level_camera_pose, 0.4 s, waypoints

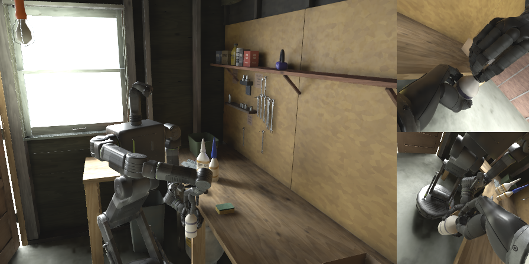R -37 718 1305, 0 100 1, -46 0 89, 17, tips 16 31 123, 22 63 126, 3 63 126, -12 57 122, -27 59 109. L -32 791 1306, 4 30 -95, -100 1 -4, 47, tips 15 -12 124, 21 -74 125, 4 -75 125, -13 -76 122, -28 -70 109. Camera 904, 0 25 97, 100 0 0
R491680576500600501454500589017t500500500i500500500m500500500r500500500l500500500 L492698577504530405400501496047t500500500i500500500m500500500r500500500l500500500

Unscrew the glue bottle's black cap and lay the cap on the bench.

R491679576500600499403500523002t501530486i498479492m501489495l500501500 L492698577504530405400501497032t502471494i500516496m500510498r501505499
